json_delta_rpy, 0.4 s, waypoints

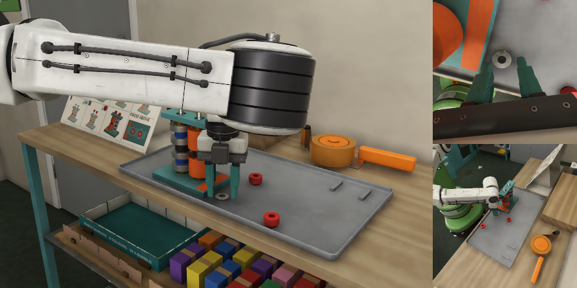R 749 -9 28, 0 0 -100, 65 -76 0, 38. Camera 248 -585 432, 60 71 -37, 76 -64 0

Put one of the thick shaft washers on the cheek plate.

{"arm": {"position": {"x": -0.5, "y": 0.3, "z": -11.9}, "rotation": {"roll": 0.3, "pitch": 0.2, "yaw": 0.2}, "grip": 0.19}}
